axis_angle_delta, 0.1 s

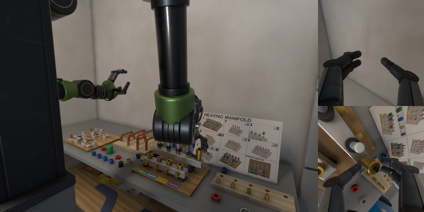R 542 -120 127, 44 -24 -86, 76 -42 50, 44, tips 0 -31 145, 12 30 146, -12 30 147. L 394 222 479, 88 0 47, 47 0 -88, 44, tips 0 31 145, 12 -30 147, -12 -30 147. Base. Camera -195 -395 481, 81 56 -17, 57 -82 0

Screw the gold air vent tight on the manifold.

right position: -0.2 -0.3 0.0; rotation: 0.00 0.00 1.00 38.5; gripper: 4.5; index: 0.0 0.0 0.0; middle: 0.0 0.0 0.0
left position: 0.0 0.0 0.0; gripper: 4.4; thumb: 0.0 0.0 0.0; index: 0.0 0.0 0.0; middle: 0.0 0.0 0.0
base: 0.0 0.0 0.0
